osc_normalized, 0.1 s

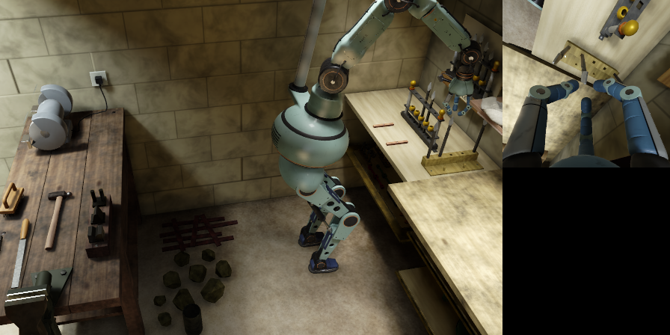R 430 -184 972, 5 0 -100, 100 1 5, 26, tips 0 -21 147, 18 11 146, -18 11 146. Base. Camera -709 -1612 1963, 16 77 -62, 98 -20 0

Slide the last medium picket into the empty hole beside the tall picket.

[0.002, 0.002, -0.057, 0.000, 0.000, 0.000, 0.62, 0.000, 0.000, 0.000, 0.000, 0.000, 0.000, 0.000, 0.000, 0.000, 0.000, 0.000, 0.000]
